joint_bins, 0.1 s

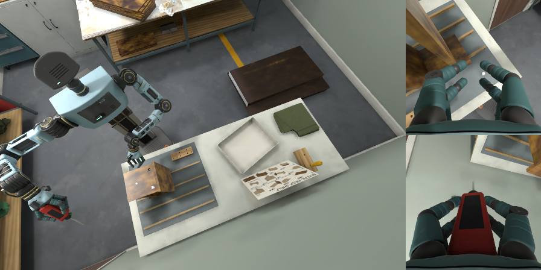R joints 106 105 -83 127 78 -68 -62, 462 -439 511, 74 -6 -67, 8 100 0, 35, tips 19 -27 129, 19 24 129, -19 25 130, -19 -24 130. L joints 37 19 -72 111 26 -69 115, 400 -101 218, 36 -48 -80, -81 -58 -1, 21, tips 19 19 131, 19 -19 131, -19 -19 131, -19 20 131. Torso joints 868. Base. Camera 876 147 1335, -27 20 -94, 67 74 -4

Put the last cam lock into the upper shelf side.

128 128 128 128 128 128 128 45 128 128 128 128 128 128 128 128 128 128 128 128 122 122 124 114 120 140 128 49 128 128 128 128 128 128 128 128 128 128 128 128 128 128 128 128
